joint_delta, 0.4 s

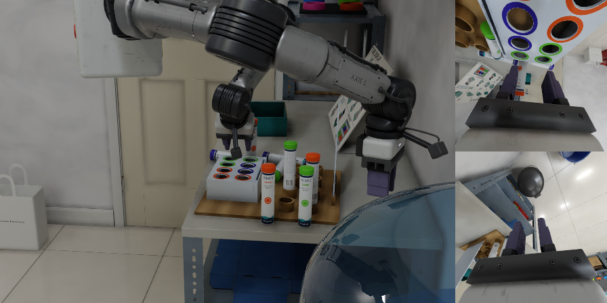R joints 97 68 -121 98 89 -65 66, 480 -449 1070, 1 0 -100, -58 -81 0, 26. L joints 76 4 -125 118 69 -102 17, 282 73 988, 18 56 -81, -96 29 0, 45. Torso joints 518. Base. Camera 75 -1493 1528, 11 94 -34, 99 -11 0

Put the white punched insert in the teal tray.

L473502475463468525482500
